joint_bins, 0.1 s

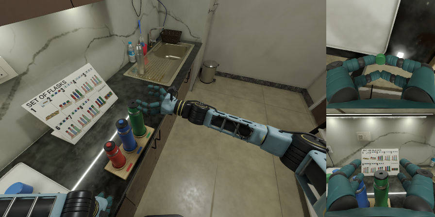R joints 55 39 -76 99 3 8 149, 538 60 1174, 42 91 0, 91 -42 0, 82, tips 19 -49 131, 19 49 131, -19 48 131, -19 -49 131. L joints 53 72 -118 139 -151 64 73, 184 231 882, 0 0 -100, 98 -21 0, 15, tips 19 16 109, 19 -16 109, -19 -7 108, -19 7 108. Torso joints 847. Base. Camera 131 -1 1546, 68 -2 -74, -3 -100 0

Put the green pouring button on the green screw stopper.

128 128 128 128 128 128 128 187 128 128 128 128 128 128 128 128 128 128 128 128 141 118 134 127 147 136 125 0 128 128 128 128 128 128 128 128 128 128 128 128 128 128 128 128
